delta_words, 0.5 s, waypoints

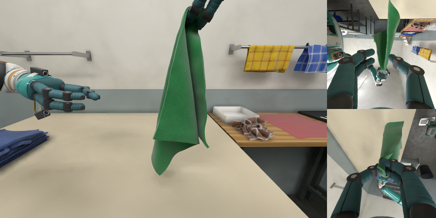R 61 -88 284, -38 90 22, 0 24 -97, 0, tips 0 -6 143, 12 6 144, -12 6 145. L -176 66 294, 96 20 -17, 18 0 98, 30, tips 0 24 146, 12 -23 147, -12 -23 147. Base. Head 0 17. Camera 1089, 0 30 95, 100 0 0

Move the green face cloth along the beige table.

R right 0t500522486i500484491m500481490 L right 82 down 46 near 76 ccw 22 tipright 12 close 1t500499500i500500500m500501500 B500500500
